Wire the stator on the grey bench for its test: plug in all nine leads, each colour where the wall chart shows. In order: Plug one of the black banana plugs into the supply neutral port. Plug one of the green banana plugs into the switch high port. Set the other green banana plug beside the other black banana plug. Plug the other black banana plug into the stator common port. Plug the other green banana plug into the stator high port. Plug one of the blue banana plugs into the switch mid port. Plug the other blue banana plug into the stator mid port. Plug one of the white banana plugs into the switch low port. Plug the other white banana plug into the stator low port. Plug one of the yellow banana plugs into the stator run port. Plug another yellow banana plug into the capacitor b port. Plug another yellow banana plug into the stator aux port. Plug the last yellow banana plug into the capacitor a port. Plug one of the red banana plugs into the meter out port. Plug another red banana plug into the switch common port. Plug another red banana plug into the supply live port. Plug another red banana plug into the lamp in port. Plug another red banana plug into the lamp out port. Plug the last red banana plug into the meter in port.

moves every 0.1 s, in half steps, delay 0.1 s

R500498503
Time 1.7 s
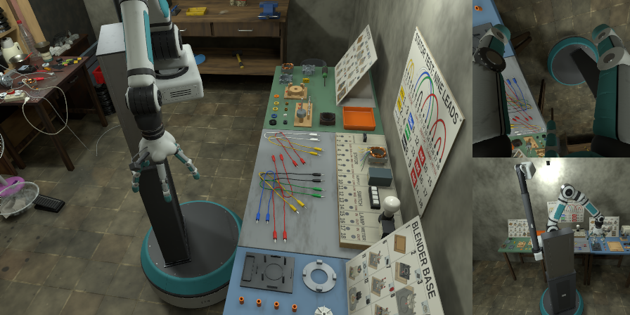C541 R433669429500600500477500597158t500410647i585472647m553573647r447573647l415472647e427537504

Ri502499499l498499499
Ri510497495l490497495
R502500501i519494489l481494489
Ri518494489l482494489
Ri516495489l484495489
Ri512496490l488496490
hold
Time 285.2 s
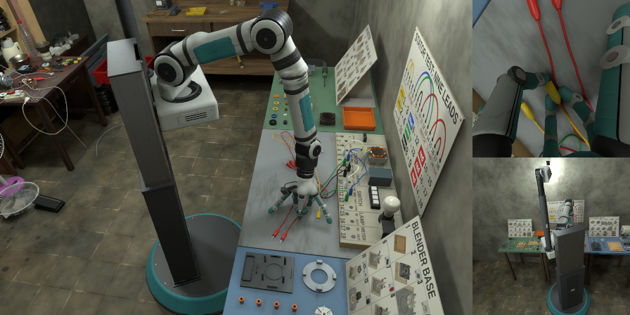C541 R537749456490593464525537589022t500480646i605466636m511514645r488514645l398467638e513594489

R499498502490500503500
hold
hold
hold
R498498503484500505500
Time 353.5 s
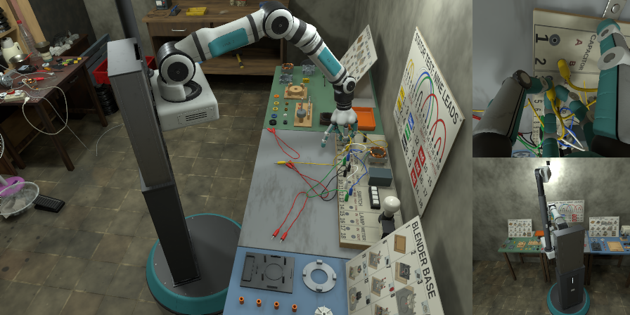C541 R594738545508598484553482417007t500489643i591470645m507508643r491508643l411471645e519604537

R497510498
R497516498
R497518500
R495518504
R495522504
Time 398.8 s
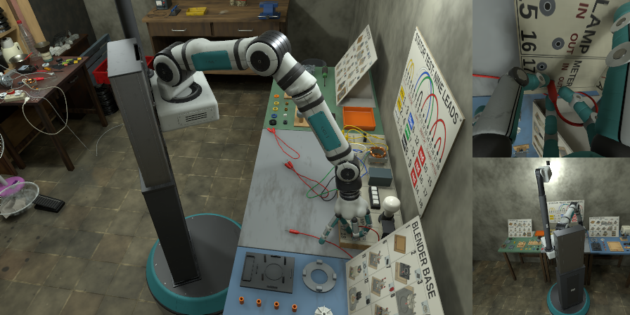C541 R575741426516596476552471420025t500480645i606466635m512517646r487517646l393465634e509602474

R499478502500500503500
R499466502501502511500t500499500r500499500
R500456500504502521500t500503499m499499500
R500450497505504532500
R495446496508504539500
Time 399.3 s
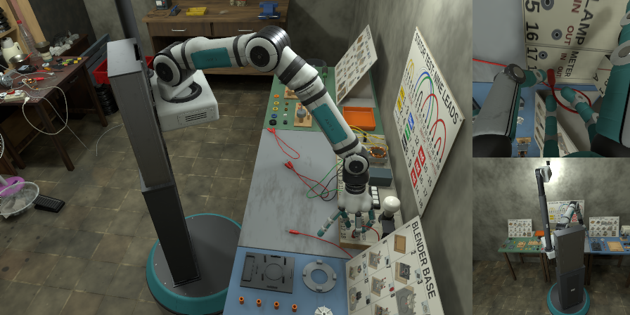C541 R575733426504597478554479418031t500476647i613463629m513519647r486518647l387463629e509600475

R492442494509504540500
R488440493507504536500
R486438492503504522500
R482442494501504508500t500501500m499499500r501499500
R474464500502516494500t500503499i499501501m498497499r503497499l501500501
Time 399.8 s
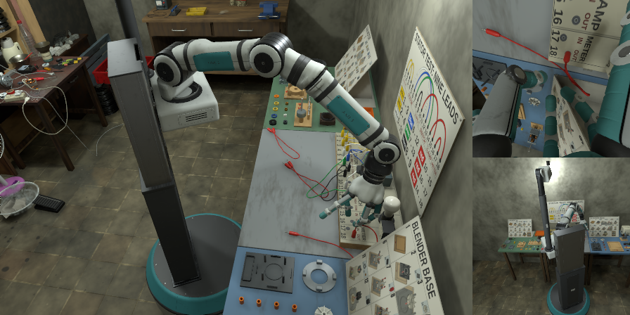C541 R572718424476596484554499416029t500477646i613463629m513518647r486518647l387463629e511605476

R465494509501530486500t500501500i500501500m499499500r501499500l500500501
R453510514501544483500t500504498i499500501m498497498r503497498l501500501
R447512517498552480500t500500501i501500499m501500500r500501500l500500499
R441512517500556480500
R438512518506560479500m501501501l497499497
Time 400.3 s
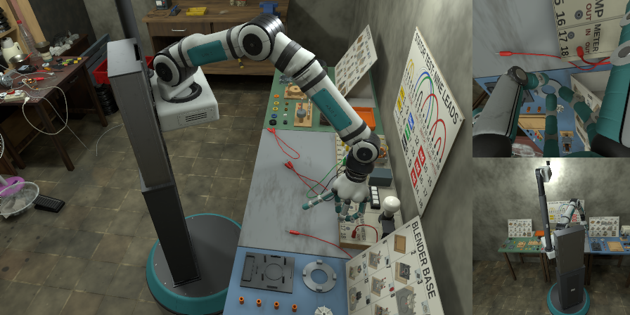C541 R561718427486599491520494402024t500480646i613464629m512516646r489516646l390464631e505591474

R440512519508560481500
R444510517506554482500l496499496
R453508514503544487500
R456510514502534491500
R436524521502520497500l498499498
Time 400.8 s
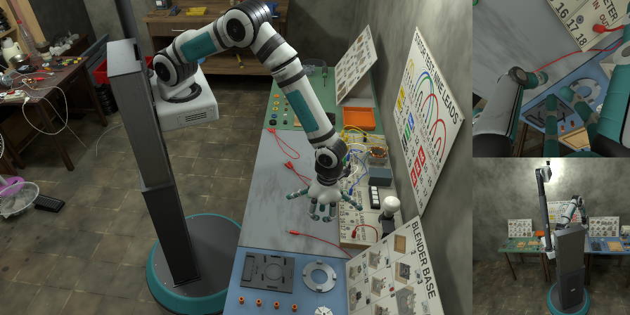C541 R547721431499600499470499405026t500479647i613464629m513517647r488517646l389464631e497580471

R415538528
R421550527500502500500
R438556521
R458554515
R471544511
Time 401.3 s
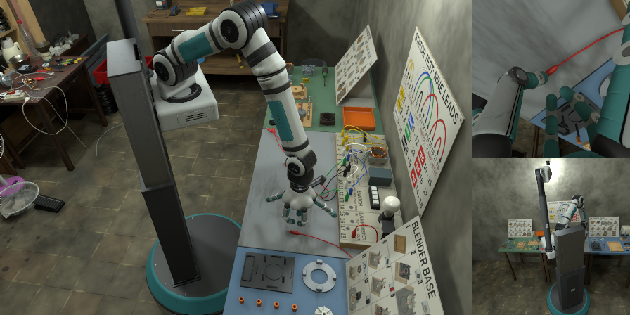C541 R529734437500600500464500407026t500479647i613464629m513517647r488517646l388464630e493580468

R485524506
hold
hold
hold
R502518491501492498500
R502538484501486498500
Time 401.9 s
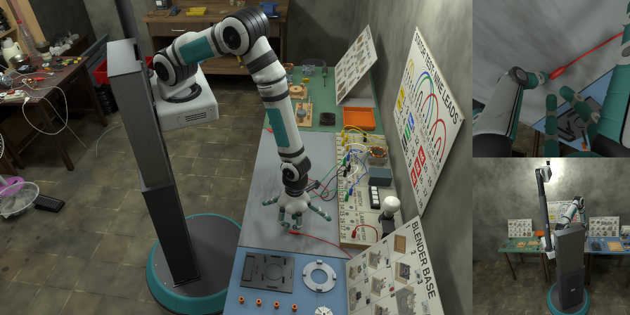C541 R527739438500600500464500407026t500479647i613464629m513517647r488517646l388464630e495583466

R501540488
R501532496
R499524502
R499516502
R499510502
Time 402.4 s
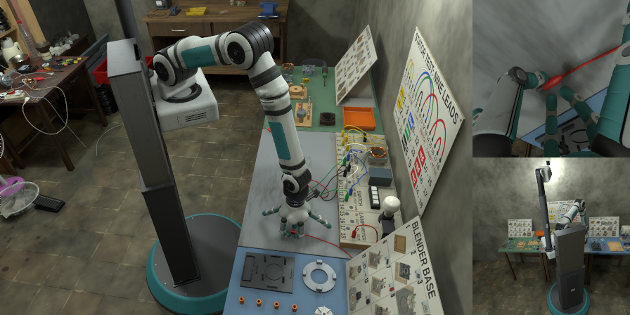C541 R528748436500600500470500405026t500479647i613464629m513517647r488517646l388464630e497592463

R499504502
hold
Rt500502500m499499500r500499500
Rt500506500m497496500r502496500
hold
Rt500506500m497496500r503496500
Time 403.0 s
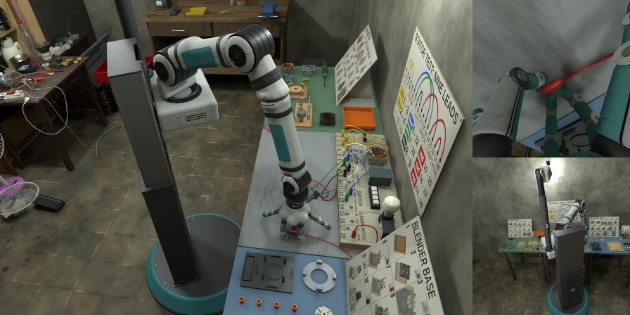C541 R528750436500600500470500405023t500481647i613464629m512516647r488516646l388464630e497593462

Rt500506500m497496500r503496500
Rt500506500m497496500r503496500
Rt500501500m499499500r503496500
Rt500504497i499500501m498497498r502498498l499500499
Rt500507495i495501504m496494496r503495496l502501502
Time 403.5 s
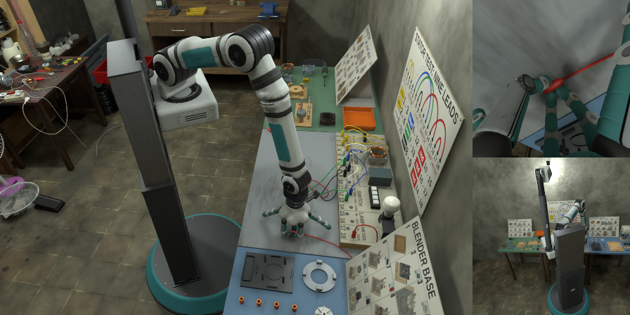C541 R528749436501600500470500405013t500487648i613464629m509512648r491512648l388464630e497593462

Rt500508495i494502505l506502505
Rt500508496i494502505r503495497l508503506
Ri494502505l507502506
Ri494502505l506502505
Ri494502504l506502504
